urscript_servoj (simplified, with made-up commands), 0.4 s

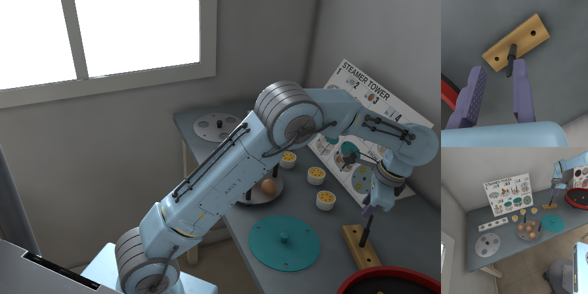R joints 47 37 -2 82 -16 88 5, 440 -382 160, -3 25 -97, 99 12 0, 32. Torso joints 515. Base. Camera -368 -338 862, 73 31 -60, 41 -91 2
servoj([0.8193, 0.6462, -0.0322, 1.4232, -0.2815, 1.5351, 0.0878])
rq_move(142)
set_torso([0.515])
set_base([0.000, 0.000, 0.0000])

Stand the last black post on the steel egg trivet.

servoj([0.8274, 0.6627, -0.0354, 1.4460, -0.2608, 1.4867, 0.0905])
set_base([0.000, 0.000, -0.0004])
